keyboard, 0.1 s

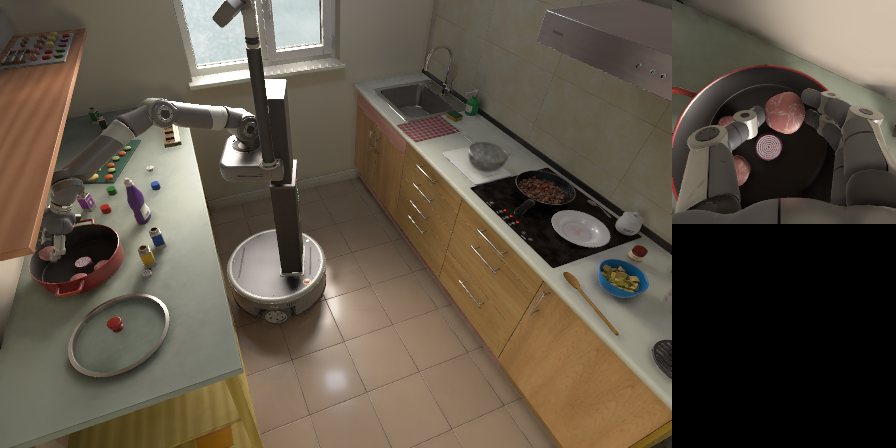R -997 1005 933, -45 85 -27, -64 -10 76, 51, tips 0 -37 176, 30 31 177, 0 37 178, -30 99 174. Base. Camera 1122, 0 68 73, 100 0 0

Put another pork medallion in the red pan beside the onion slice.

> d1 s9 l1 x15
